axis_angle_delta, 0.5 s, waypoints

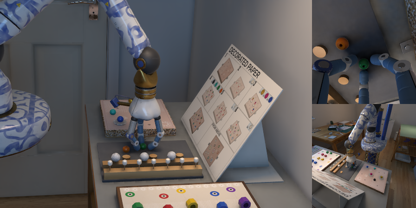R 492 -28 805, 0 0 -100, 83 55 0, 28, tips 0 -22 146, 19 11 147, -19 11 146. Base. Camera 254 -1365 1474, 18 91 -37, 98 -18 5

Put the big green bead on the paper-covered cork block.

position: 0.0 0.0 -0.1; gripper: 1.7; thumb: 0.0 0.6 0.0; index: -0.6 -0.4 0.0; middle: 0.5 -0.3 0.0
base: 0.0 0.0 0.0
